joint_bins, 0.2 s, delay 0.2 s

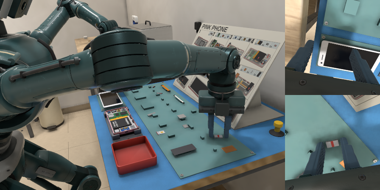R joints 110 40 -124 73 -69 76 -33, 559 -303 17, 0 0 -100, 86 -51 0, 29. L joints 133 40 -127 122 -65 70 66, 370 163 74, 0 0 -100, -1 -100 0, 66. Torso joints 264. Base. Camera 222 -735 376, 26 88 -40, 95 -31 -9

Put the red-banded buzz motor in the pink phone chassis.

128 128 128 128 128 128 128 68 128 128 128 128 128 128 128 153 128 128 128 128
